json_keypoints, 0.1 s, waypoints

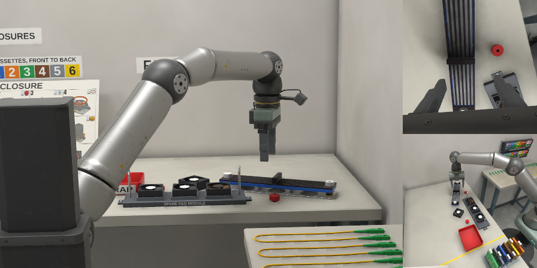R 515 -438 108, 0 0 -100, -95 32 0, 76. Camera -1164 -250 501, 98 -1 -20, -2 -100 -2
{"arm": {"points": [515.0, -438.0, 227.8, 560.6, -453.7, 108.0, 470.1, -423.1, 107.6]}}

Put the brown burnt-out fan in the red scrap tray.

{"arm": {"points": [506.4, -415.4, 232.6, 552.6, -428.1, 112.6, 460.4, -402.9, 112.5]}}
